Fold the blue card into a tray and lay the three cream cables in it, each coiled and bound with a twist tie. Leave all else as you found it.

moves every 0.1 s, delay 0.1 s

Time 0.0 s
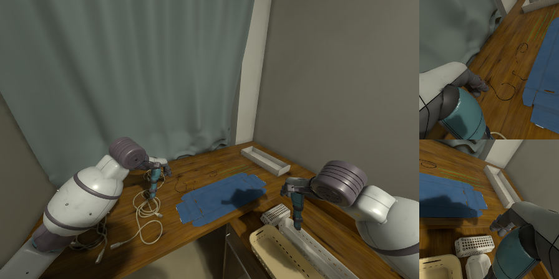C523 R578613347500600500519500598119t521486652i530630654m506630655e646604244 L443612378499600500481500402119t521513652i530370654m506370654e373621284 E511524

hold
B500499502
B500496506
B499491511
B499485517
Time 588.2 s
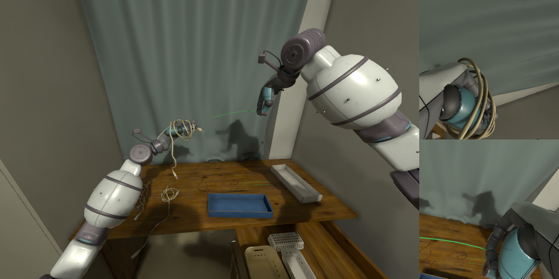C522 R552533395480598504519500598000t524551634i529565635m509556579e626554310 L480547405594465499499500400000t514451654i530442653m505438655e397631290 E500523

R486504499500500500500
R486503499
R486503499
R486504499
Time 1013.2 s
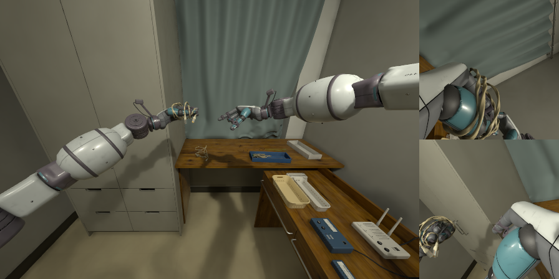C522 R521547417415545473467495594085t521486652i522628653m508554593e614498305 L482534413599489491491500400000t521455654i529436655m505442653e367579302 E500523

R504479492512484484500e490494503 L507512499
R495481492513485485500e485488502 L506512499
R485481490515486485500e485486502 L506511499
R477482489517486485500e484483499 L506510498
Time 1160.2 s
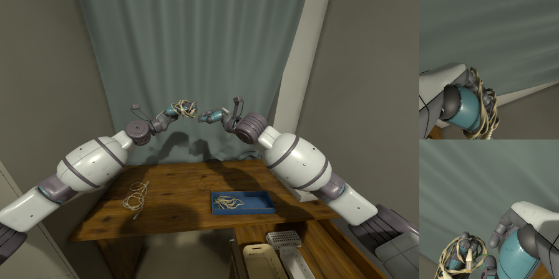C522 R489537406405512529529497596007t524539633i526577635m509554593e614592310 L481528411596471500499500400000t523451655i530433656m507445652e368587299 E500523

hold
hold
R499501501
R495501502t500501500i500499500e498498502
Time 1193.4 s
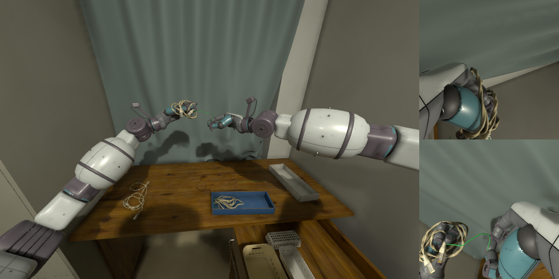C522 R497547406404527503504505600000t524551634i529565636m509556579e634537303 L480528410593471478477500403000t523451655i530432656m507445652e381599305 E500523

R491501505499500497500
R491500505499500495500
R491501504499500494500
R490500503499500493500e489485507
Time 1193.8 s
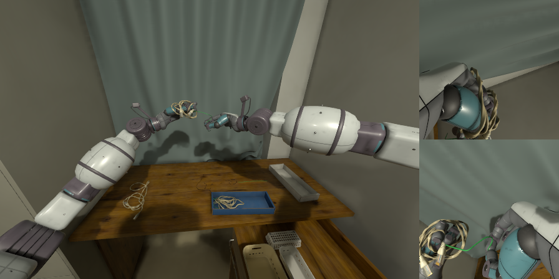C522 R494548409405531502504506600000t524551634i529565636m509556579e630536306 L481528410593471478477500403000t523451655i530432656m507445652e382599305 E500523

R490500503498500492500
hold
R498500501
hold
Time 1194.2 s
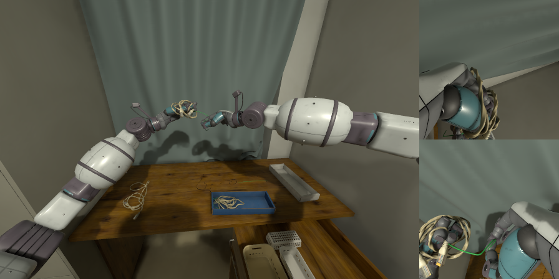C522 R490548410408539501505508600000t524551634i529565636m509556579e627530308 L481528410593471478477500403000t523451655i530432656m507445652e382599304 E500523

hold
hold
hold
hold
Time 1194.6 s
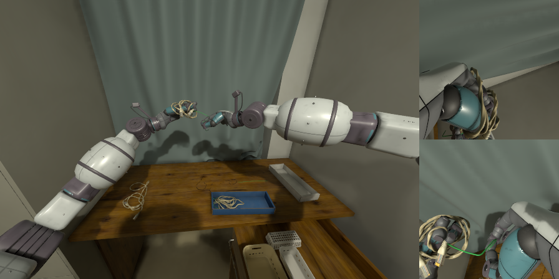C522 R490548410408540501505508600000t524551634i529565636m509556579e626530308 L481528410593471478477500403000t523451655i530432656m507445652e381599305 E500523

R506499498501500501500
R513498497501500503500
R517498497501501504500
R517498497501500505500
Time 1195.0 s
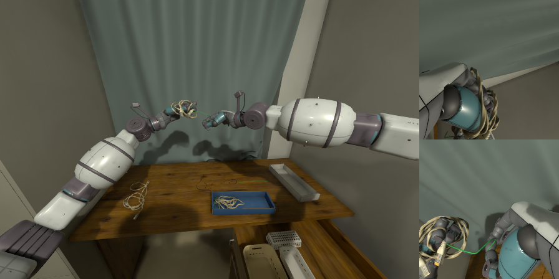C522 R493548409408538502505507600000t524551634i529565636m509556579e629531307 L480528410593471478477500403000t523451655i530432656m507445652e382599304 E500523

R516498497501500505500
R515498497501500504500
R515498497501500504500
R515498497501500504500e511507490
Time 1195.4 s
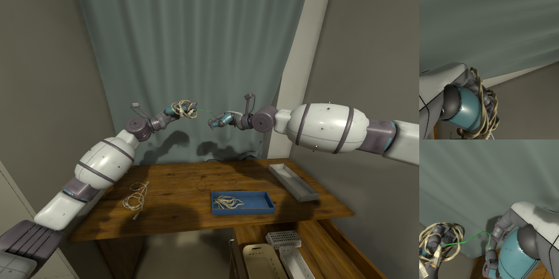C522 R499547408406533503505506600000t524551634i529565636m509556579e634535303 L481528410593471478477500403000t523451655i530432656m507445652e381599305 E500523

R516499497501500505500e511507490
R514497496501499504500
R509501498
R503499499500500501500
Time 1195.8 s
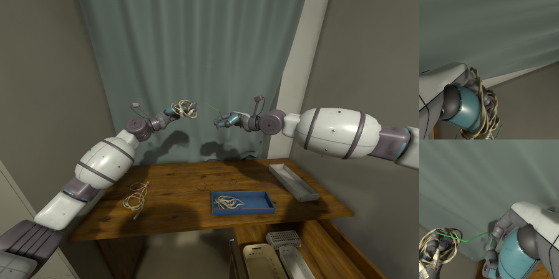C522 R506546407404526503504505600000t524551634i529565636m509556579e638538299 L481528410593471478477500403000t523451655i530432656m507445652e381599305 E500523

hold
R499500500
hold
hold
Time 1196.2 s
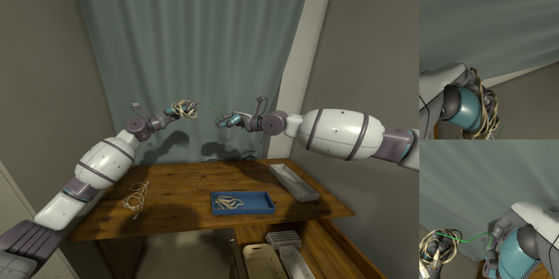C522 R507545406403526503504505600000t524551634i529565636m509556579e639539298 L481528410593471478477500403000t523451655i530432656m507445652e382599305 E500523

hold
L501500501
hold
hold
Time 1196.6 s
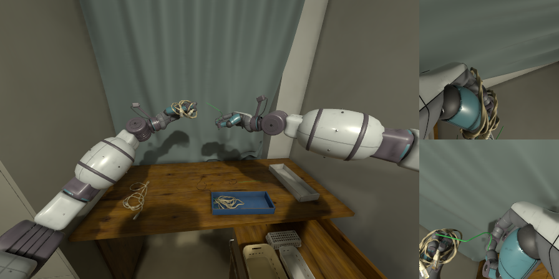C522 R507545407403526503504505600000t524551634i529565636m509556579e639539298 L481528410593471478477500403000t523451655i530432656m507445652e382599305 E500523

hold
hold
R501500502498498496500 L500500500500499500500
R501501503496496491500 L500500500500498500500
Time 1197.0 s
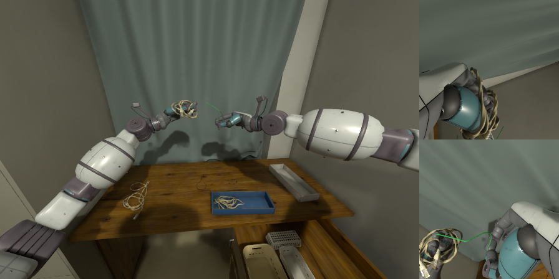C522 R507545406403526503504505600000t524551634i529565636m509556579e639539298 L481528410593471478477500403000t523451655i530432656m507445651e382599305 E500523

R501500503495495488500 L500500500500498500500
R501501503495495488500 L500500500500498500500
R501500504495495488500 L500500500500498500500
R501501504495494488500 L500500499500498500500
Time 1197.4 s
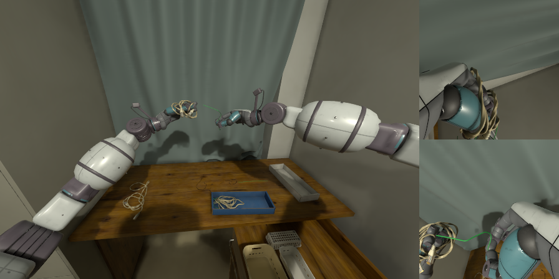C522 R507546407408539495499511599000t524551634i529565636m509556579e636538301 L481528410594471481480500402000t523451655i530432656m507445652e381599304 E500523

R501500504496494489500 L500500499500498500500
R501501504495495489500 L500500500500498500500
R500501503495495488500e485483510 L500500500500498500500
R501500503495495488500 L500499500500498500500
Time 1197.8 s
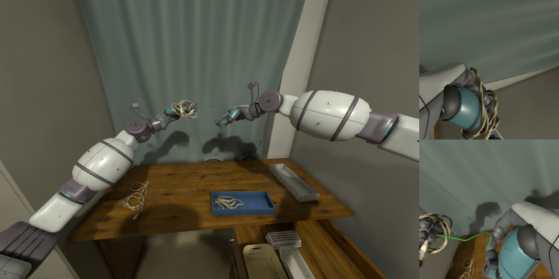C522 R508548408416552484494519598000t524551634i529565636m509556579e631535306 L481528410594471483483500402000t523451655i530432656m507445652e379599303 E500523

R500501503495495488500 L500500500500498500500
R500501504495495489500 L500500500500498500500
R498502503495496490500 L500500500500498500500
R496502502495497491500
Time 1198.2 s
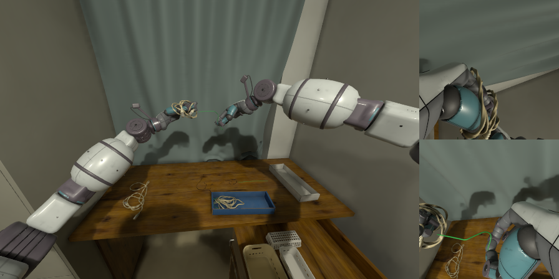C522 R509548409427564474490527596000t524551634i529565636m509556579e624529310 L481528410595471486485500401000t523451655i530432656m507445652e378598303 E500523

R492501501494497493500 L500500500500499500500
R490501500493498496500
R487502499493499498500
R486501498493500499500
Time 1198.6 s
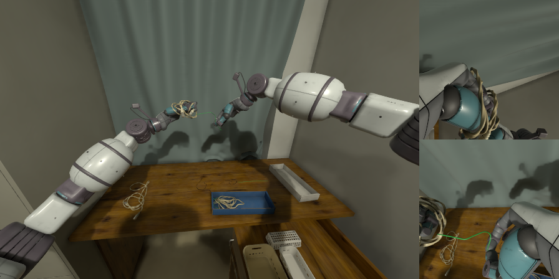C522 R506549409435567466489537592000t524551634i529565636m509556579e616525315 L481528410595471488487500401000t523451655i530432656m507445652e378598302 E500523

R484501498493500500500e484495508
R486501498493501500500
R491500498495500500500
R497501499
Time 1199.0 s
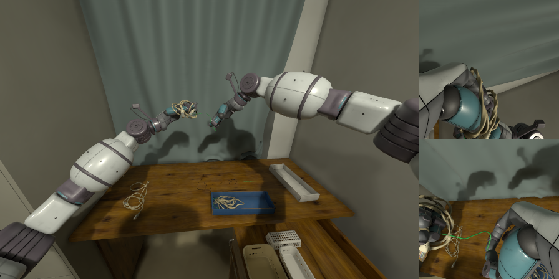C522 R501550409435564460490545589000t524551634i529565636m509556579e610524318 L481528410595471487487500401000t523451655i530432656m507445651e378598302 E500523

hold
hold
hold
hold
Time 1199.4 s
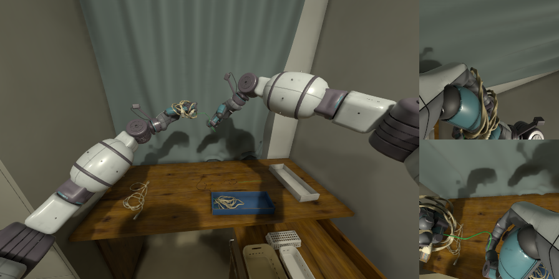C522 R500550408435563457490548587000t524551634i529565636m509556579e609524319 L481528411595471487487500401000t523451655i530432656m507445651e378598302 E500523

R499499499503501503500
R499499499505502506500
R501500499506503508500
R500500499505503508500
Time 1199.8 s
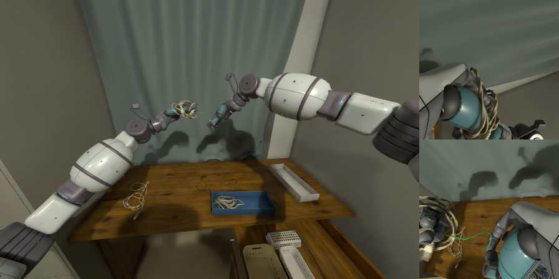C522 R499550408432562461489544589000t524551634i529565636m509556579e612526318 L481528411595471488487500401000t523451655i530432656m507445651e378598302 E500523

R496500500
R492500500
R488501500499500500500
R488501500498500500500
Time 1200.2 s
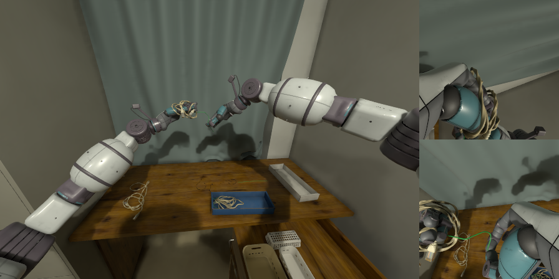C522 R498549408427559465488539591000t524551634i529565636m509556579e614528317 L481528411595471487487500401000t523451655i530432656m507445651e377598302 E500523

R490501500497500500500
R491500499
R492500499497500499500
R492499499497500497500e489489504
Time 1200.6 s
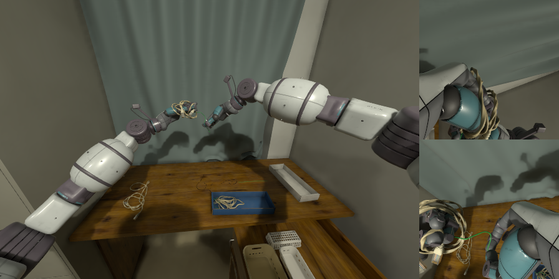C522 R493550408427558463488542590000t524551634i529565636m509556579e611528318 L481528411595471488487500401000t523451655i530432656m507445651e378598302 E500523

R492498500496500495500e486487505
R491498499495499494500e482488507
R492498499494498493500
R494497499494498492500
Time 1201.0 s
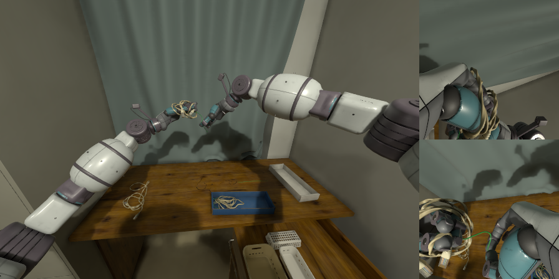C522 R490549407431559459490548587000t524551634i529565636m509556579e606524321 L481528410595471487487500401000t523451655i530432656m507445651e378598302 E500523

hold
R499500500499500498500
R501500500
hold
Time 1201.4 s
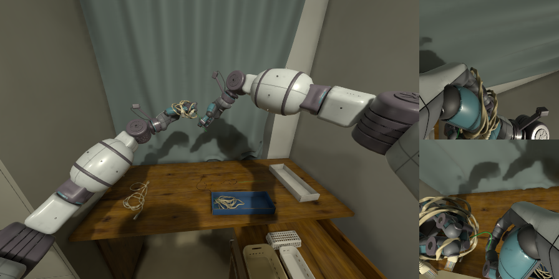C522 R488549407435562455493554584000t524551634i529565636m509556579e600521322 L481528410595470487487500401000t523451655i530432656m507445651e378598302 E500523

hold
hold
hold
hold
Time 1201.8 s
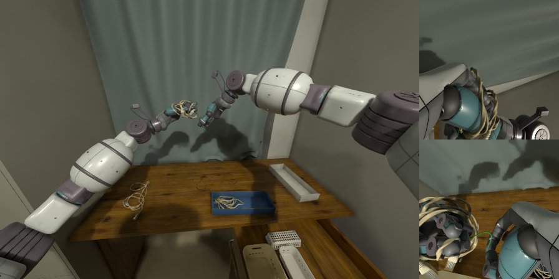C522 R488548407435562455493554584000t524551634i529565636m509556579e600521323 L481528410595471487487500401000t523451655i530432656m507445651e377598302 E500523

hold
hold
R500499500501499496500
R500497501501498492500
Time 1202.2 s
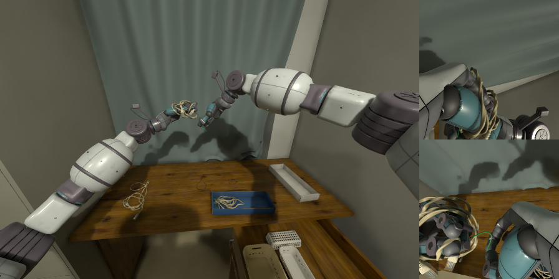C522 R488549407435562455493554584000t524551634i529565636m509556579e600521322 L481528410595471487487500401000t523451655i530432656m507445651e378598302 E500523

R499495501501497490500
R498496502501497490500
R499497502502497490500
R500497502502497490500
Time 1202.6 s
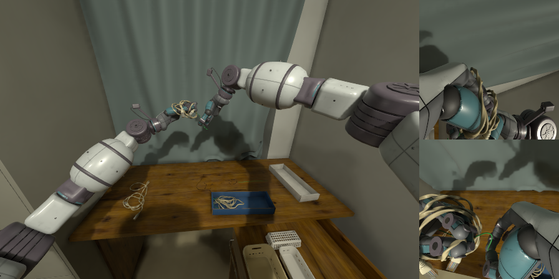C522 R489547408445570454496553585000t524551634i529565636m509556579e594516324 L481528410595471487487500401000t523451655i530432656m507445651e378598302 E500523

R500496501502497490500
R499496501502497490500
R498497502503497491500e484484499
R497497503505497492500
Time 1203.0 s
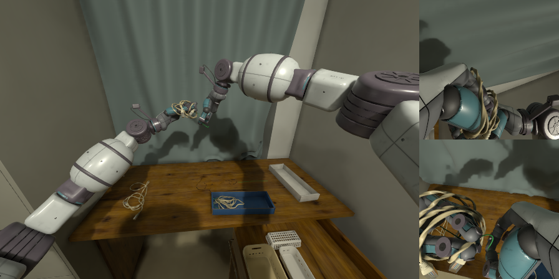C522 R489546408457578454500551586000t524551634i529565636m509556579e587511324 L481528410595471487487500401000t523451655i530432656m507445651e378598302 E500523

R497498503506496493500
R497499503506496494500
R496500504507496496500
R496501505508495498500
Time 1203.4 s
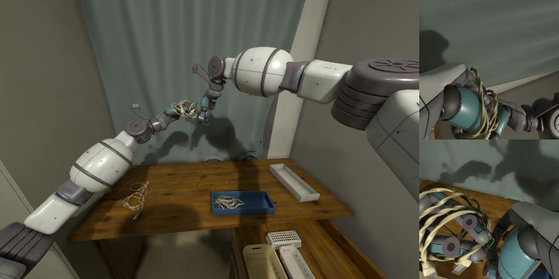C522 R488546409468585458500545589000t524551634i529565636m509556579e582506324 L481528410595471487487500401000t523451655i530432656m507445651e378598302 E500523

R496503505508495500500
R496503505508495501500
R497502503
R499501500502499501500
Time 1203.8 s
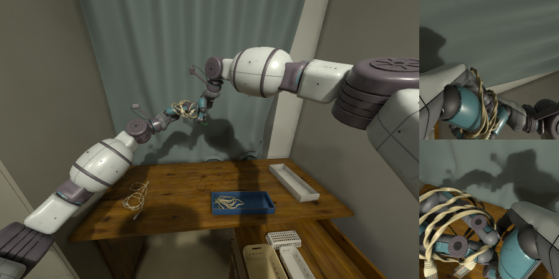C522 R487547412472589465496536593000t524551634i529565636m509556579e583506324 L481528410595471487487500401000t523451655i530432656m507445651e378598302 E500523

R499500500
hold
hold
hold
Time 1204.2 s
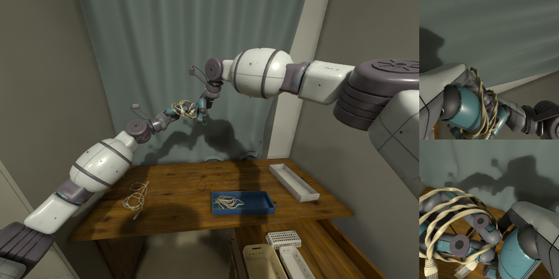C522 R486547412472590467493532594000t524551634i529565636m509556579e584507324 L481528410595471487487500401000t523451655i530432656m507445651e377598302 E500523

hold
L499500500
hold
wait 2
R503500497495503503500
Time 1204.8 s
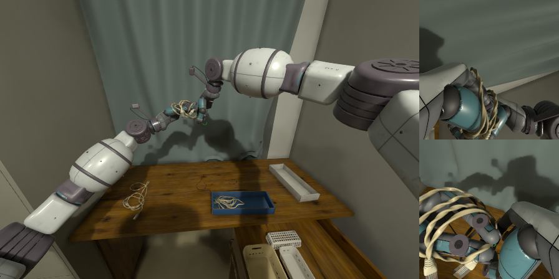C522 R486547412472590467493532594000t524551634i529565636m509556579e584507324 L481528410595471487487500401000t523451655i530432656m507445651e377598302 E500523

R506500495491505506500
R508501495490506508500
R508501495491506509500
R507502495492505510500
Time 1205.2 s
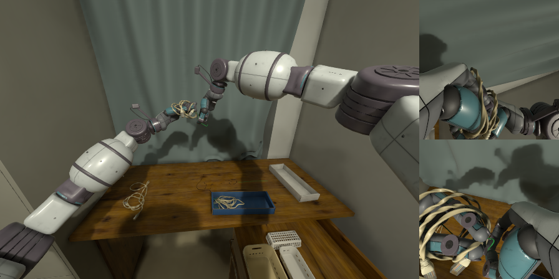C522 R488547410463584461496541591000t524551634i529565636m509556579e587509324 L481528410595471488487500401000t523451655i530432656m507445651e378598302 E500523

R506502495495504511500
R506503497497504512500e525513494
R506504497499504514500
R506504498500504514500
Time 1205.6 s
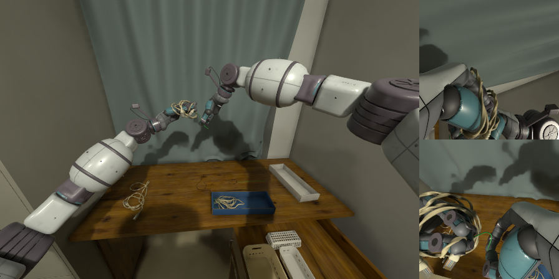C522 R490548408446573458495547588000t524551634i529565636m509556579e595515323 L481528410595471488487500401000t523451655i530432656m507445651e378598302 E500523

R507505498501504514500
R508504499501504513500
R511503499502503511500
R514502500503501508500
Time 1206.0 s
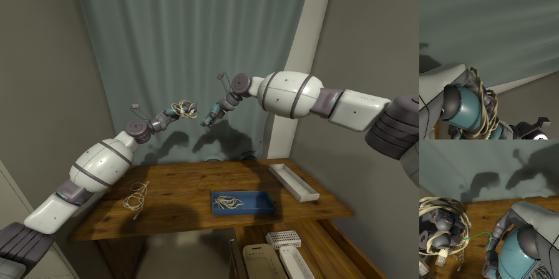C522 R492549408433563462491545589000t524551634i529565636m509556579e607523320 L481528410595471488487500401000t523451655i530432656m507445651e377598302 E500523

R517501500504500505500
R519499500504500502500e517502490
R520498500503501500500
R520496500503501498500
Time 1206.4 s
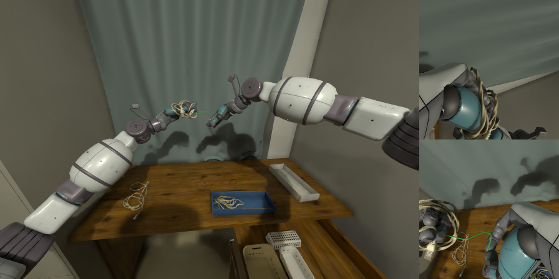C522 R499549408428560466489539592000t524551634i529565636m509556579e615527316 L481528410595471488487500401000t523451655i530432656m507445651e377598302 E500523

R520496499503501496500
R519494499504501495500
R518494499504501494500
R516492499503500494500
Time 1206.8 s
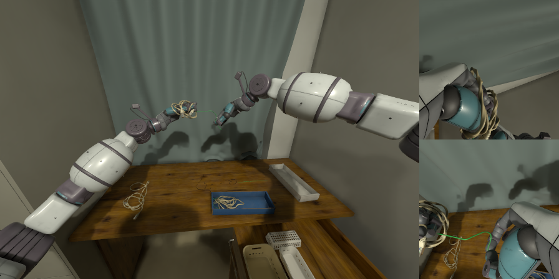C522 R508547408430565470493535594000t524551634i529565636m509556579e620525312 L481528410595471487487500401000t523451655i530432656m507445651e377598302 E500523

R514488500503500493500
R510484500504501493500e499482496
R507482500504501492500e497478495
R505480500504501491500
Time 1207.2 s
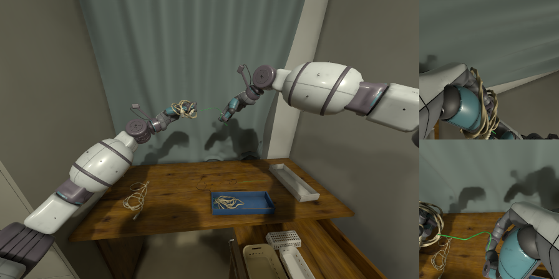C522 R513543408436572474496531595000t524551634i529565636m509556579e621520310 L481528410595471487487500401000t523451655i530432656m507445651e377598302 E500523

R503480500504501492500
R502488500503500495500
R501497501501500498500
R501500501500500499500
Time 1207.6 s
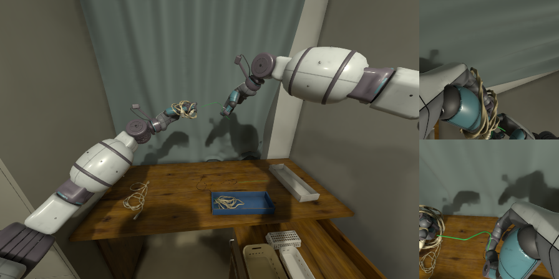C522 R515536408444580479500526597000t524551634i529565636m509556579e620513309 L481528411595471487487500401000t523451655i530432656m507445651e378598302 E500523

hold
hold
hold
hold
hold
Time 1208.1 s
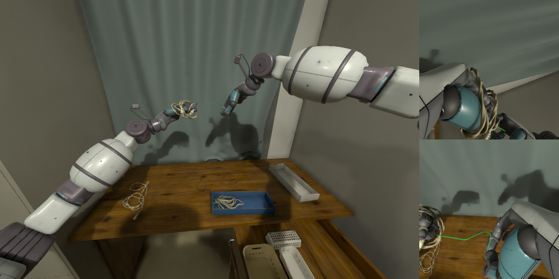C522 R515536408444580479500526597000t524551634i529565636m509556579e619513309 L481528410595471487487500401000t523451655i530432656m507445651e378598302 E500523

hold
R499499501 Lt502468486i498522490m500502498
R498497501 Lt501482493i499511495m500494501
R498496500 Lt500501497i501496499m499484503
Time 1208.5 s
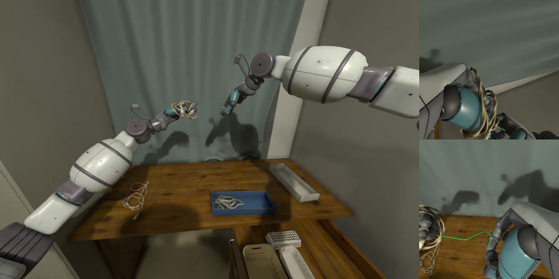C522 R515536408444580479500526597000t524551634i529565636m509556579e619513309 L481528410595471488487500401000t521450655i527432656m506445651e377598302 E500523

R498496500 Lt501510499i503491500m499485503
R498497501 Lt500511499i501493499m500485503
R498497501 Lt499514500i500494499m500479505
R498497501 Lt497515501i500495499m500478505
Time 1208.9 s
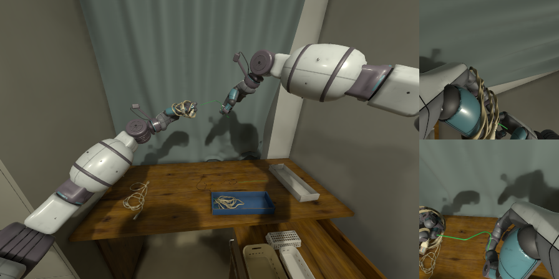C522 R514535409444580479500526597000t524551634i529565636m509556579e618512309 L481528410595471487487500401000t524451652i530426655m506436651e378598302 E500523

R498496501 Lt497516502m500479505
R498496501 Lt499519503m500482504
R499497500 Lt500521503i500495501m500484503
R499498500 Lt500523503i500495501m499485503
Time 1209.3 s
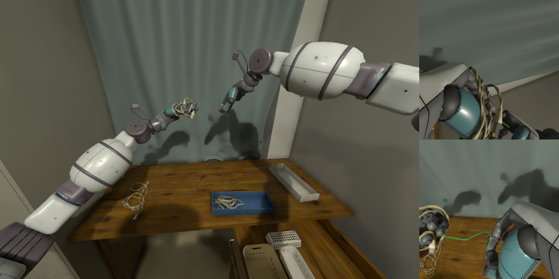C522 R513533409444580479500526597000t524551634i529565636m509556579e617512310 L481528410595471487487500401005t520451650i530426653m506425654e378598302 E500523

Lt501523504m499486503
Lt501524504i500496502m499486503
Lt502507502i500497501m500496501
Lt502495499i500502499m500502499
